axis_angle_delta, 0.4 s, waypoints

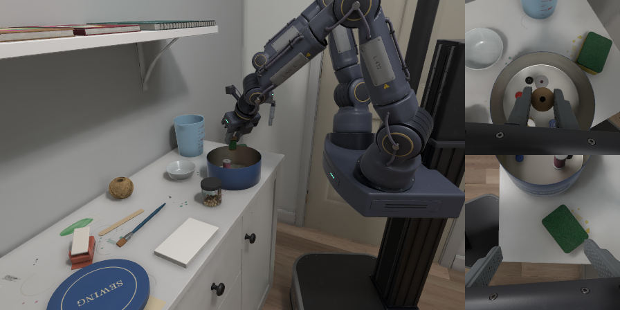R 426 -190 145, 10 31 -95, 95 -30 0, 110. L 507 0 146, 31 -43 -85, -81 -59 0, 28. Camera 467 941 527, 4 -91 -42, -100 -4 -1

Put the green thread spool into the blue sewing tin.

right position: 0.0 0.0 0.0; rotation: -1.00 -0.05 -0.01 0.1
left position: 0.0 0.0 -4.7; rotation: 0.24 0.04 -0.97 0.5; gripper: 0.0
